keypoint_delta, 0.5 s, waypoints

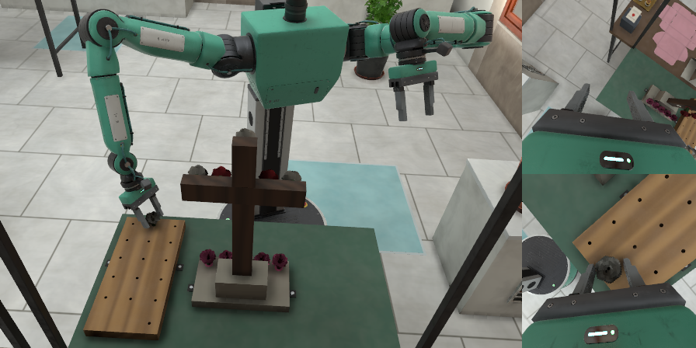R -304 981 917, 36 91 -23, -54 0 -84, 54. L 409 543 888, 20 87 -46, -92 0 -39, 72. Base. Camera 1845, 3 65 76, 100 -4 0

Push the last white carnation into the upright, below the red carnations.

R501497500485501478514501524 L500500500 B500500500
